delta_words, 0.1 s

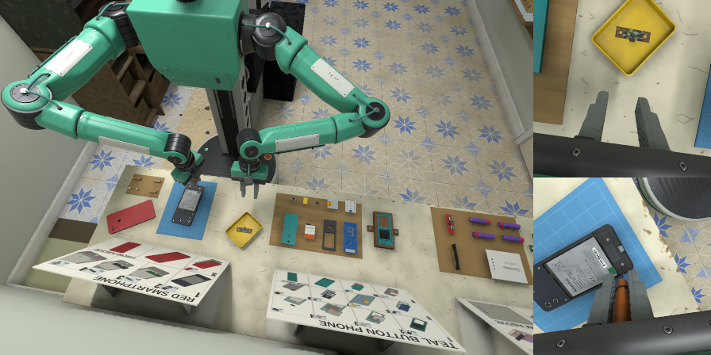R -274 861 462, 0 100 1, 51 -1 86, 15. L -71 833 394, -6 94 -33, -99 0 16, 31. Base. Camera 1751, -1 88 48, 100 2 0

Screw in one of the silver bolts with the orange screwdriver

R right 1 down 3 tipaway 0 close 15 L right 0
